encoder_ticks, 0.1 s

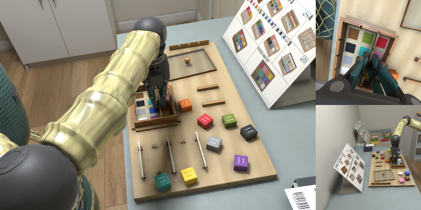R joints 123 52 63 118 108 82 -21, 639 -221 55, -1 0 -100, 98 -18 -1, 13. Torso joints 444. Camera 499 -866 691, 15 69 -71, 95 -30 -10
3451,2640,2764,3385,3278,2978,1814,13,444

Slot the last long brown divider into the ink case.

3451,2640,2764,3385,3279,2978,1814,18,444
